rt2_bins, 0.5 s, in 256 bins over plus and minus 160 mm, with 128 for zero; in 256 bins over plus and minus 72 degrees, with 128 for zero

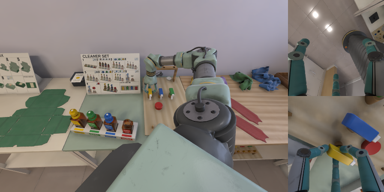R 403 -559 69, 0 1 -100, -65 76 0, 30, tips 0 -30 146, 18 9 145, -16 8 146. L 304 428 349, 0 0 -100, 50 -87 0, 142, tips 0 82 147, 71 -41 147, -71 -41 147. Base. Head -52 47. Camera 73 -63 659, 41 -53 -74, -79 -61 0

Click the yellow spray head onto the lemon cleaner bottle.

0 140 158 194 127 128 126 229 128 128 128 128 128 128 128 128 128 128 128 128 128 128 128 0 128 128 128 128 128 128 128 128 128 128 128 128 128 128
